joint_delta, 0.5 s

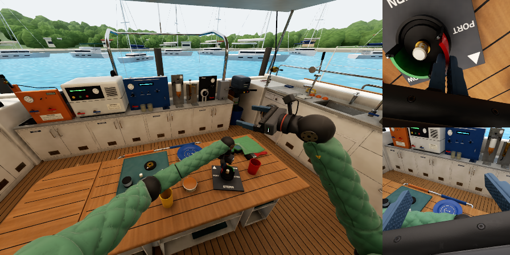R joints 21 43 1 142 -119 61 -4, 630 -239 568, 76 63 -16, 65 -72 25, 110. L joints 50 -1 -63 76 43 -100 23, 763 -225 98, 1 -1 -100, 62 79 0, 5. Torso joints 791. Camera 153 -6 811, 84 0 -54, 0 -100 0

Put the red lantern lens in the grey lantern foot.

L495497498488498508495495
